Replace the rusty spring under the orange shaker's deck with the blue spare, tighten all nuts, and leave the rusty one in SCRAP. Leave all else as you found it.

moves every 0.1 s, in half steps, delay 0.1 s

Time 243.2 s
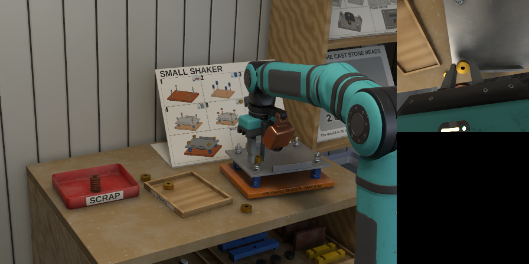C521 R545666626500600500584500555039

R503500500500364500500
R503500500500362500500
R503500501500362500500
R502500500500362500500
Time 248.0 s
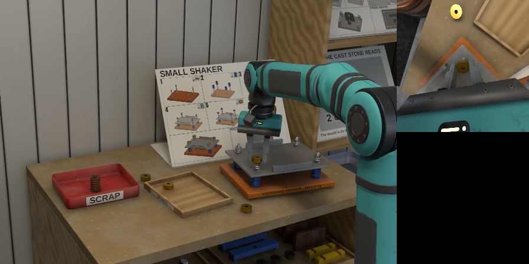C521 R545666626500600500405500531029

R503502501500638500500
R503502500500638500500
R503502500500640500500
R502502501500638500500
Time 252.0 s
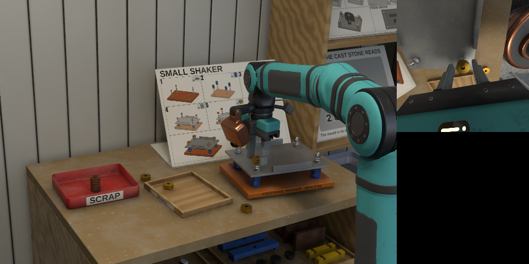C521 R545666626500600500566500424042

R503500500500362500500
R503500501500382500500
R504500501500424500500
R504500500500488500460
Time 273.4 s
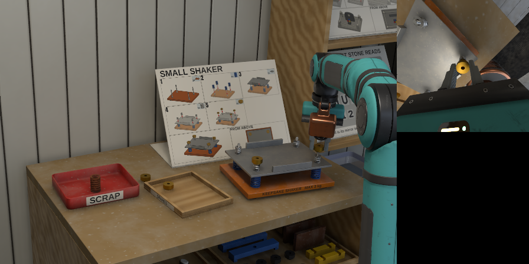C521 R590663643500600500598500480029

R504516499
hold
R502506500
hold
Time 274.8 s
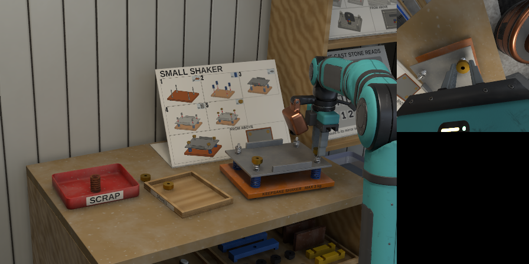C521 R590666643500600500516500401029

R502504500500640500500
R502504500500640500500
R503504501500640500500
R503504500500640500500
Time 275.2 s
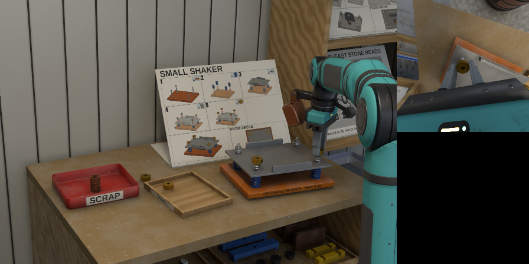C521 R590666643500600500439500421029

R503504500500640500500
R503504499500640500500
R502504501500640500500
R502504500500640500500
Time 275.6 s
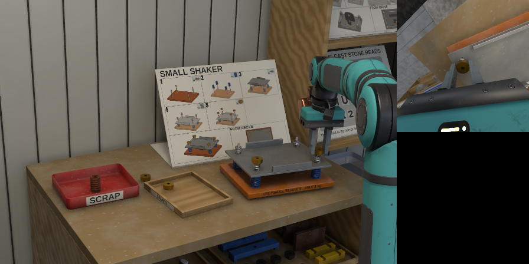C521 R590666643500600500400500491029

R502504500500640500500
R502504499500638500500
R503504501500638500500
R503504500500640500500
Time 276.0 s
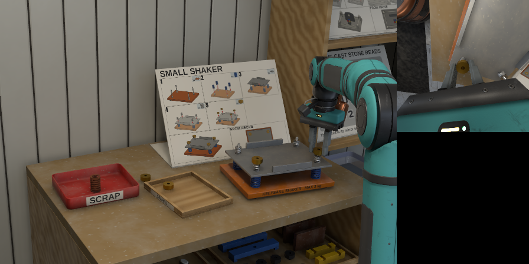C521 R590666643500600500425500566029

R503504500500640500500
R503502499500640500500
R502502500500640500500
R502502500500640500500
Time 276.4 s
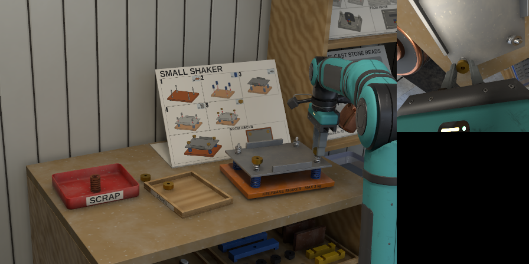C521 R590666643500600500496500600029

R502502500500640500500
R503502501500638500500
R503502501500638500500
R503502500500618500500
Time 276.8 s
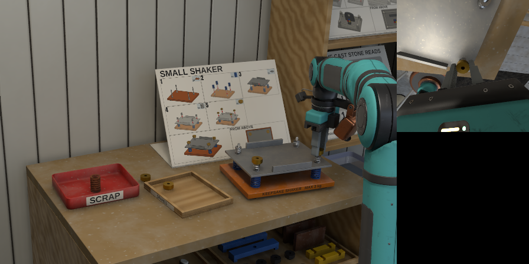C521 R590666643500600500571500571028

R503502499500576500500
hold
hold
hold
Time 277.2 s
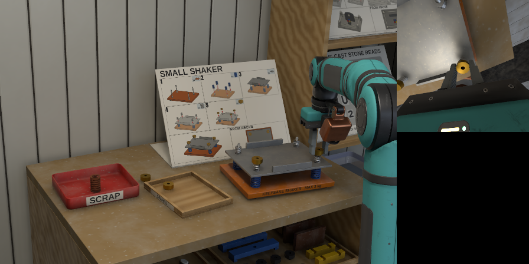C521 R590666643500600500597500525028

hold
R502502500500454500513
R502502500500410500500
R502502501500372500500
R504502500500364500500
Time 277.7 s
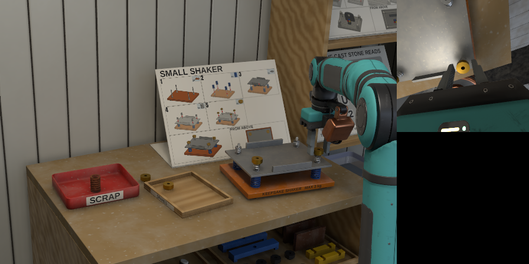C521 R590666643500600500590500544041

R503502500502362501500
R504502499501362502500
R502500499500362500500
R504500499500362500500
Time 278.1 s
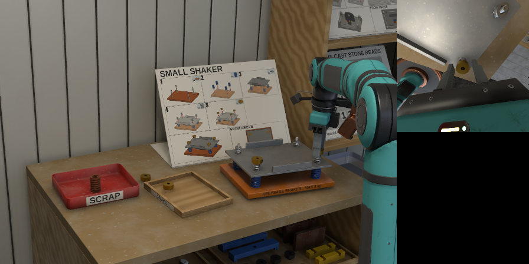C521 R590666643500600500530500595041

R502500500500360500500
R504500500500360500500
R504500501502362501500
R502500501502362501500
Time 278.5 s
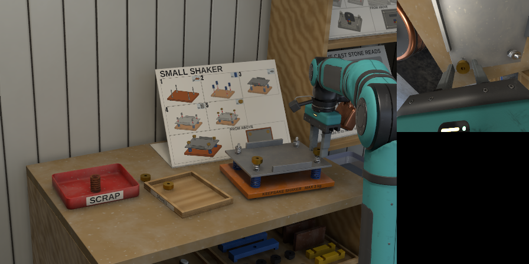C521 R590666643500600500451500587041

R503502500502362501500
R503502500500362500500
R504502500500362500500
R504500499500362500500
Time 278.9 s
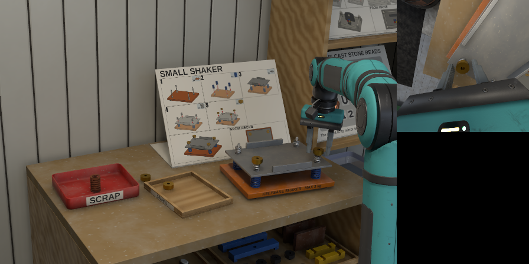C521 R590666643500600500403500524041

R502500500500362500500
R502500500500362500500
R502500501500362500500
R503502499499362502500
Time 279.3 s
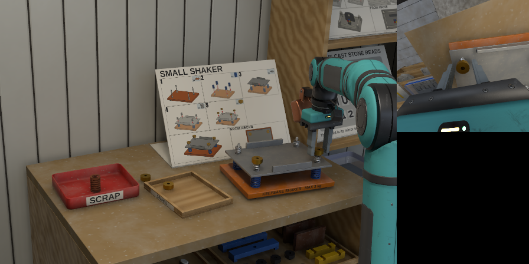C521 R590666643500600500416501446041

R504500499499362501500
R504502499498362501500
R503500501500362500500
R502502502500362500500
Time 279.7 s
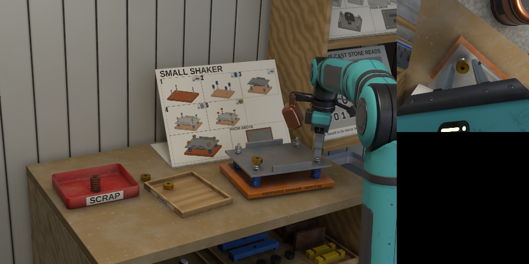C521 R590666643500600500481500402041

R502500500500362500500
R504500501500362500500
R503500499500362500500
R503500500500362500500
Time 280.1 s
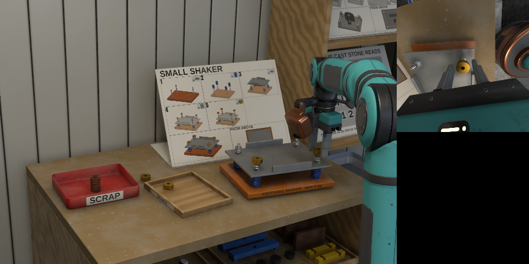C521 R590666643500600500559500419041

R503502500500382500500
R503502501498424501500
R503502501498486501460
R502500500500554500500
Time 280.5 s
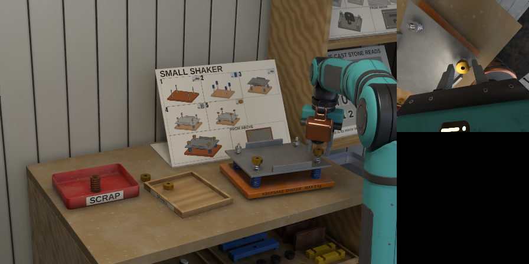C521 R590666643500600500597500476041

R504500499500604500500
R502500499500632500500
R502500499500640500500
R503500500500640500500
